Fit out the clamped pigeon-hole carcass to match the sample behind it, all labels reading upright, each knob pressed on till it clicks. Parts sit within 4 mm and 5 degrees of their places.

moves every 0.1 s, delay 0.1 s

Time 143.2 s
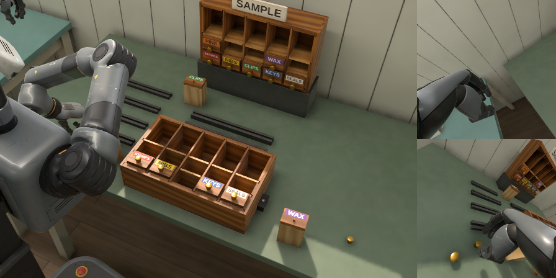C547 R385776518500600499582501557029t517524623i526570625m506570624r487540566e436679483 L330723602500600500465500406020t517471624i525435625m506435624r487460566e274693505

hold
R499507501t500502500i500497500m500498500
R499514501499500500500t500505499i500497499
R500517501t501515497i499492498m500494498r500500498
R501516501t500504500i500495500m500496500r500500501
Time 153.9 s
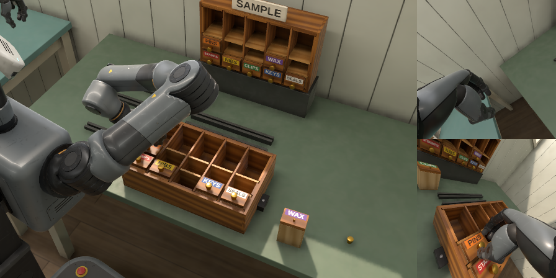C547 R449753485504600502600496509029t517522624i525568625m506567625r487540566e486661437 L331724600500600500460500408028t517475624i525431625m506431624r487460566e273695503

R543485473500494500500t500503500 L513514475500518500500
R538489476500495501500 L511512479500515500500
R525493484499497500500e499507450 L507508486500511500500e497491492
R516495491499498499500e490491471 L504507492499507500500
R513495493500498500500e483483476 L503507494499506500500
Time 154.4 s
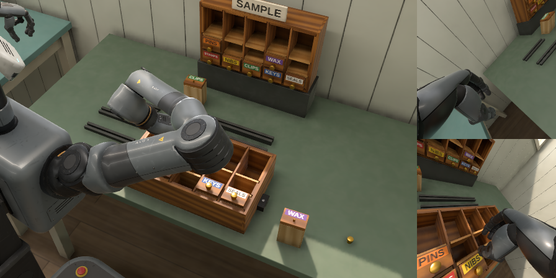C547 R467744473502600502598497518025t517526624i525568625m506567625r487540566e491665401 L337731589500600501435500424029t517476624i526431625m506430625r487460566e271697497

R513495493500498500500e485487475 L503505494500506499500
R514495491500498500500e490498475 L504504492500506499500
R518495488500497500500e496519467 L506505489500507500500e499496497
R523494486499497501500e502549455 L507508487500509501500e499494496
R525492483499497501500e501577452 L508509486500511500500
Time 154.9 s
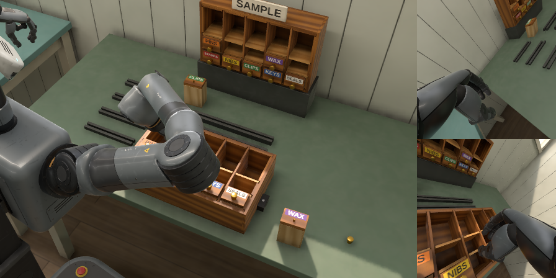C547 R476741469503600501597497522025t517526624i525568625m506567625r487540566e485664385 L339735584500600500425500433029t517476624i526431625m506430625r487460566e270696496

R526493482499497501500e493593457 L508509486500512500500e498502498
R526495482499496500500e484584468 L507509485500512500500e499497497
R526495482499496500500e478554475 L506510485499511500500e499494497
R529493481499497499500e476526475 L507510485499512500500
R535490478500496499500e473512474 L509513482500515500500
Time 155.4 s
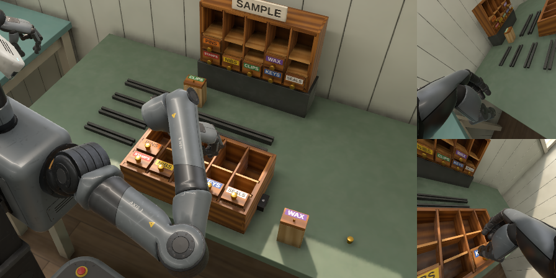C547 R490737460501600501596499530025t517526624i525568625m506567625r487540566e480704365 L344739576500600500413500451029t517476624i526431625m506430625r487460566e270695494

R541488474500495500500e472504475 L512514479500517500500e501495499
R544488471499494500500e475496478 L512515477500518500500
R544487472499494500500e480489482 L512515476500518500500
R543486473500494500500e483483486 L512515477500518500500
R543486473500494500500e488480490 L512516477499518500500e502494507
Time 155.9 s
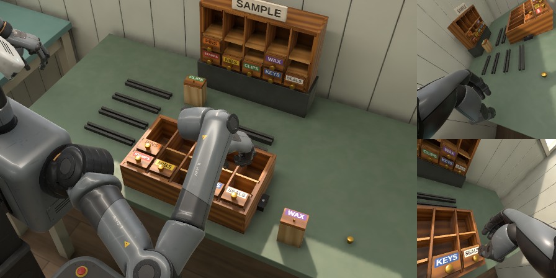C547 R511731447501600500592499539025t517526624i525568625m506567625r487540566e467705353 L349747565500600501402500480029t517476624i526431625m506430625r487460566e270694493

R542487473500494500500e492478494 L512515477499518500500e503488508
R540488475500495500500e495479498 L512515477500518500500
R531490481500496499500 L512515477500519500500
R521494487500497499500 L512515477499518500500
R510497494 L511515477499518500500
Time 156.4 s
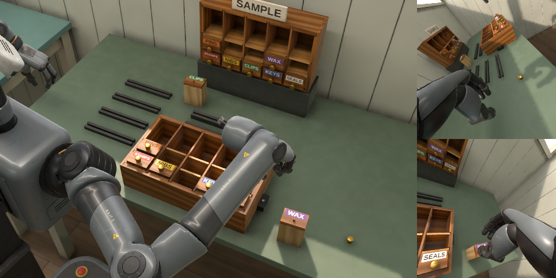C547 R532724435500600500587500549025t517526624i525568625m506567625r487540566e463695350 L356755552500600501401500514029t517476624i526431625m506430625r487460566e271690497

L511515477500518500500e505497512
L512515477500518500500e506497514
L512515477500518500500e509492518
L512515477500518500500e512486521
L512516476500518500500
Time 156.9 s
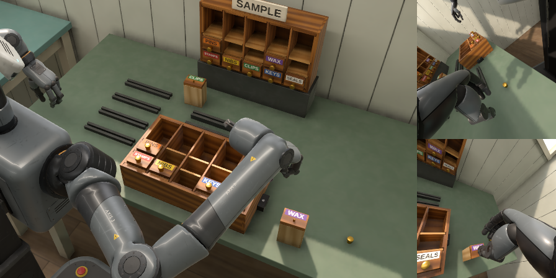C547 R535723434500600500587500550025t517526624i525568625m506567625r487540566e463696350 L362764540500600500412500547029t517476624i526431625m506430625r487460566e275687505

L512515476500519500500
L512514477500518500500
L511515477500518500500
L511514479500517500500
L509511483499513500500
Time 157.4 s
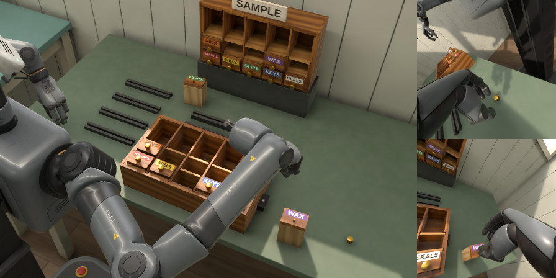C547 R535723434500600500587500550025t517526624i525568625m506567625r487540566e463696350 L369772527500600501433499574029t517476624i526431625m506430625r487460566e284681518

L506507488499509500500
L503503494
hold
hold
hold
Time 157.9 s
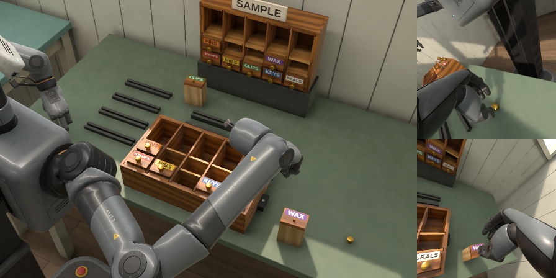C547 R535723434500600500587500550025t517526624i525568625m506567625r487540566e463696350 L372775521499600500444500583029t517476624i526431625m506430625r487460566e290679525

hold
hold
L500500501
hold
L500500501
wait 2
L500501500t500498500i500502500
L500506500t500496500m500501500
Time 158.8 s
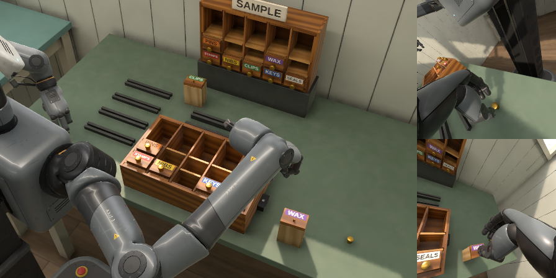C547 R535723434500600500587500550025t517526624i525568625m506567625r487540566e463696350 L372775522500600500444500583029t517476624i526431625m506430625r487460566e290679525

L499513500500501500500t501491498i500505499m500504499r500500499
L499516501t500495500i500505500m500505500r500500501
L499516500t500496500i500505500
L500512500i500504500m500504501r500500501
L500507500t500497500i499505500m500505500
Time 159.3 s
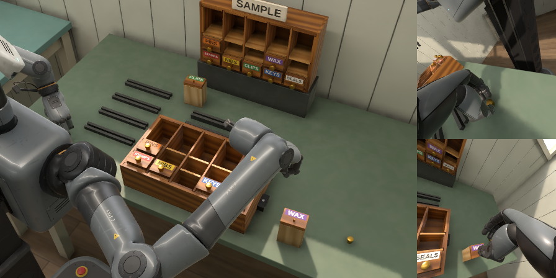C547 R535723434500600500587500550025t517526624i525568625m506567625r487540566e463696350 L371782522499600500445500583017t517469623i525437625m506435624r487460567e294679528

Lt500497500i500505500m500505500
Lt500499500i500501500m500506500
Lt500501500i500499500m500505500
Lm500505500
Lt501491498i499506498m500503498r500500499
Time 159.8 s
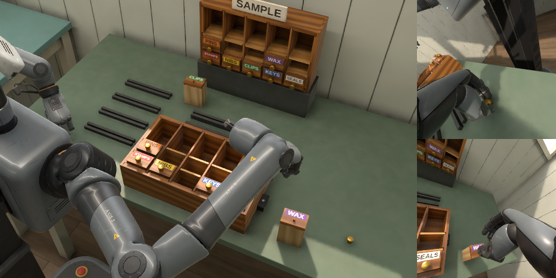C547 R535723433500600500587500550025t517526624i525568625m506567625r487540566e463696350 L371783522500600500445500583012t517469624i525439625m506442625r487460567e295679529

Lt502478493i499512496m500508495r500500497
Lt502477492i499512496
Li499512496m500508496r500500497
Lt503478492i499513496m500509496r500500497
Lr500500497
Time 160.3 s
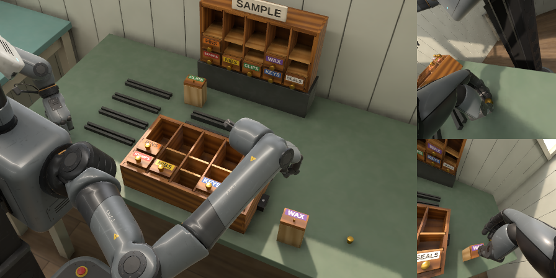C547 R535723434500600500587500550025t517526624i525568625m506567625r487540566e463696350 L371784522500600500445500583007t517466623i525440625m506443624r487460564e295679529

L502494501500499500500i499513495r500500497
L505485502r500500497
L517480506500496500500
L534482512500492500500r500499497
L546486517500490500500
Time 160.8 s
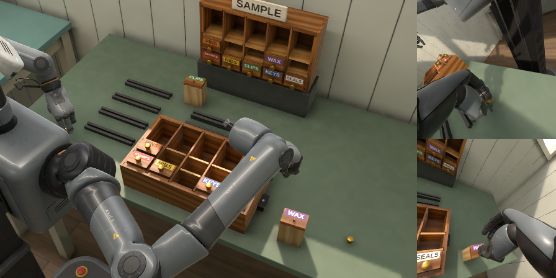C547 R535723433500600500587500550025t517526624i525568625m506567625r487540566e463696350 L376777524500600500441500580007t517466623i525441625m506443624r487460559e294678529

L551487519500490500500t503477491i499514495m500510495
L551487519500489499500t504474489i499515494m500511494r500499499
L550486518500489499500t504471487i499517493m500513493e537492515
L549486518500489499500t504470486i499518493r500499499e538491513
L550487519501489499500
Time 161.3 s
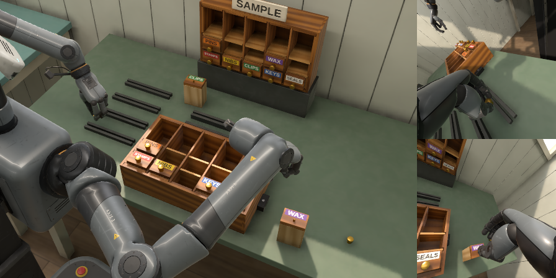C547 R535723434500600500587500550025t517526624i525568625m506567625r487540566e463696350 L403770534499600500426500568007t517465623i525441625m506443624r487458557e313674539

L551487519501488499500
L550487519500488500500
L550486519500489499500e539496504
L550487519501489499500e540495501
L550487519501489499500e540497500
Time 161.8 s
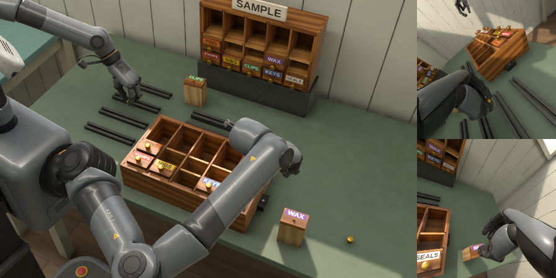C547 R535723434500600500587500550025t517526624i525568625m506567625r487540566e463696350 L430763544499600500414500551006t516465623i525440625m506443624r486458556e334672543

L550487518500489499500e539499498
L550486519500489499500
L549487519501489500500
L549487519501489500500
L550487519501488499500t505471487i498519492e542506489
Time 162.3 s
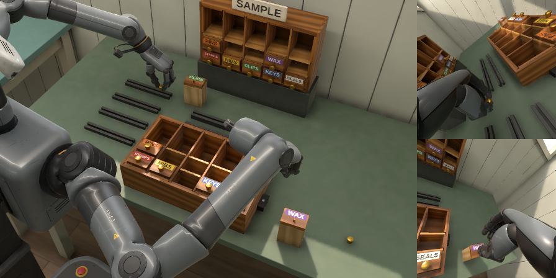C547 R535723434500600500587500550025t517526624i525568625m506567625r487540566e463696350 L458756554499600500405499532006t516465623i525440625m506443624r486458556e356672542

L550487519501488499500e544510487
L549487519501489499500e545514484
L539496516501491499500
L522509510501495500500
L508514505501498500500
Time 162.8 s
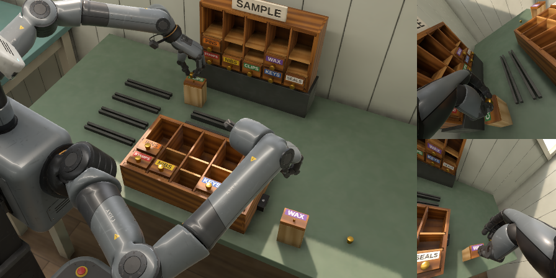C547 R535723433500600500587500550025t517526624i525568625m506567625r487540566e463696350 L482751562499600500401499514006t517465623i525440625m506443624r486458556e378679535

L501508503
hold
hold
L500500500
L499502502500499500500
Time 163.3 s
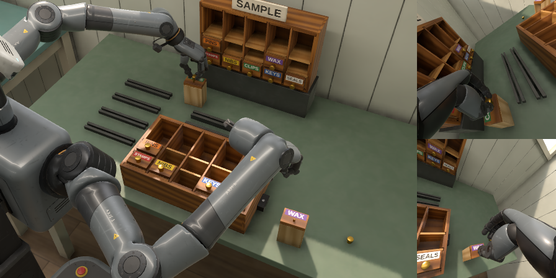C547 R535723434500600500587500550025t517526624i525568625m506567625r487540566e463696350 L483754563500600500401500513006t517465623i525440625m506443624r486458556e381683534

L498504504
L497506504500499499500
L498507502500499499500
L499508501
L500508499
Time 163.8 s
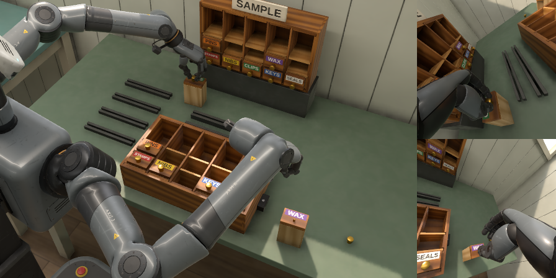C547 R535723434500600500587500550025t517526624i525568625m506567625r487540566e463696350 L482757565501600500401500511006t517465623i525440625m506443624r486458556e380684535

L500508499
L500510500
L500511500
hold
hold
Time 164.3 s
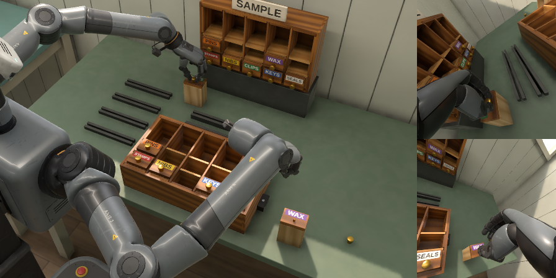C547 R535723433500600500587500550025t517526624i525568625m506567625r487540566e463696350 L482758565501600501401501511006t517465623i525441625m506443624r486458556e381685535

hold
L500499500
L500486497e499488498
L500473484e495473496
L498465468500501500500e491462493
R498499498500500500500 L496467457e489460491
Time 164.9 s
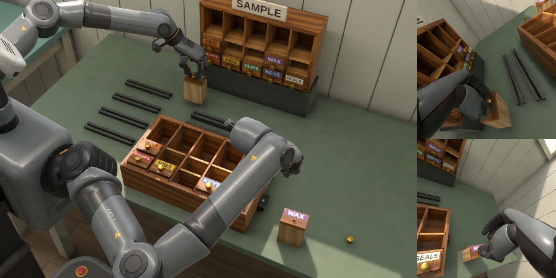C547 R535723434500600500587500550025t517526624i525568625m506567625r487540566e463696350 L482751560500600500401500512006t517465623i525441625m506443624r486458556e379679534

L497471453e488465491
L498474452500501501500
L498474453i498520491m500512494
L498474452500501500500
L497474451500501500500
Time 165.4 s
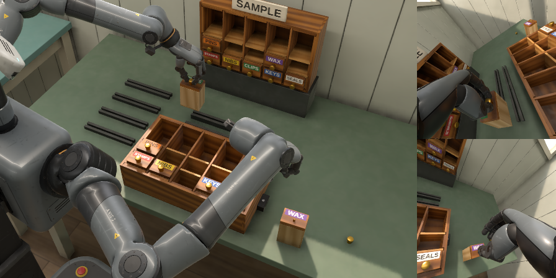C547 R535723434500600500587500550025t517526624i525568625m506567625r487540566e463696350 L481736535500600501401500513006t517465623i525441625m506443624r486458556e374660528

L497475450499502500500e498472476
L498477450
L498482449500501501500
L498487448500501501500
L498492447
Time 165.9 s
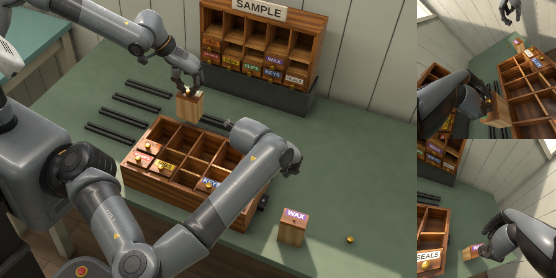C547 R535723434500600500587500550025t517526624i525568625m506567625r487540566e463695350 L480724508500600500401500515006t517465623i525441625m506443624r486458556e372645514

L497496446500501500500
L497499445500502500500
L498500445e505491473
L498500446499501500500e505493474
L497500447499501500500e505493473
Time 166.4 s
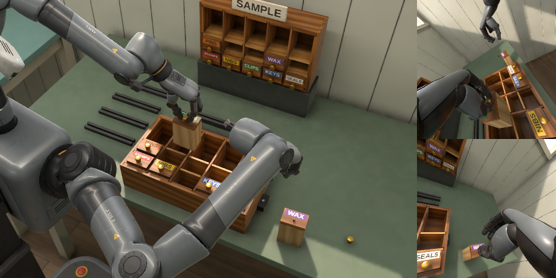C547 R535723433500600500587500550025t517526624i525568625m506567625r487540566e463696350 L478723478500600500402500517006t517465623i525441625m506443624r486458556e374637497

R500499500 L497502449e506495472
L497506454500501500500e506497470
L498513472e507500474
L500518489e508502481
L500514500e506502491
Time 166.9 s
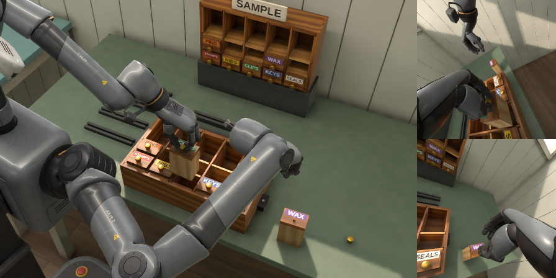C547 R535723433500600500587500550025t517526624i525568625m506567625r487540566e463696350 L477727456500600500402500519006t517465623i525441625m506443624r486458556e377634482

Le502501497
hold
hold
hold
hold
